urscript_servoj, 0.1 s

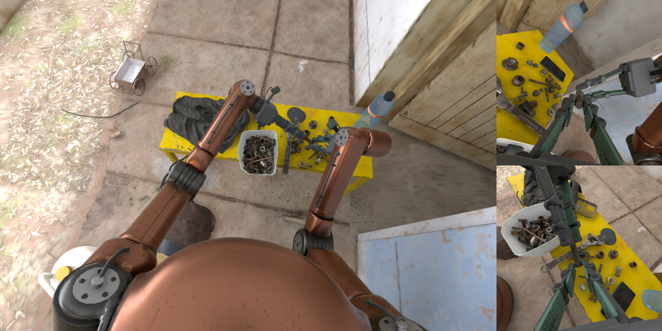R joints 42 -6 16 111 13 -111 112, 687 -186 613, 37 37 -85, 91 -35 24, 20. L joints 63 9 -12 63 82 -87 152, 710 -116 631, -22 -87 -43, -77 -11 62, 21. Torso joints 157. Camera 249 8 1421, 36 5 -93, 15 -99 0
servoj([0.7362, -0.1045, 0.2765, 1.9319, 0.2210, -1.9340, 1.9622]) # right
rq_move(218) # right
servoj([1.1003, 0.1535, -0.2048, 1.0942, 1.4322, -1.5235, 2.6471]) # left
rq_move(216) # left
set_torso([0.157])

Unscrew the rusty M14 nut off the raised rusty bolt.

servoj([0.7366, -0.1050, 0.2759, 1.9334, 0.2191, -1.9353, 1.9641]) # right
rq_move(254) # right
servoj([1.1018, 0.1534, -0.2044, 1.0927, 1.4324, -1.5240, 2.6474]) # left
rq_move(197) # left
